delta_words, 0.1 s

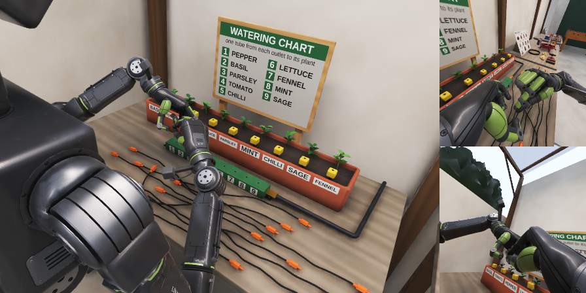R -91 443 740, -51 35 79, 6 -90 44, 0, tips 15 41 124, 17 52 126, 6 44 74, -10 40 66, -21 39 59. L -90 461 751, 10 75 -66, -98 -2 -18, 26, tips 16 -18 107, 16 -76 108, 6 -44 74, -10 -40 66, -22 -39 60. Base. Camera 664, 4 56 83, 100 -8 0

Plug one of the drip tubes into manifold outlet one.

R right 0t500505499i500495499m500500497r500500497l501500497 L right 0t500500500i501499500m500500500r500500500l500500500 B500500500
